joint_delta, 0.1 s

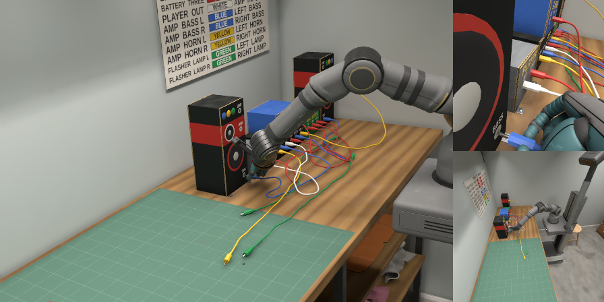R joints -26 59 -13 78 130 -43 -14, 625 39 21, 56 2 -83, -8 -99 -9, 2, tips 15 27 90, 15 47 92, 5 37 54. Torso joints 546. Base. Camera -145 1271 664, 53 -77 -35, -84 -54 -7

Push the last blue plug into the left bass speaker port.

R504505502488502497494498t501505498i501496498m500500500 B500500500
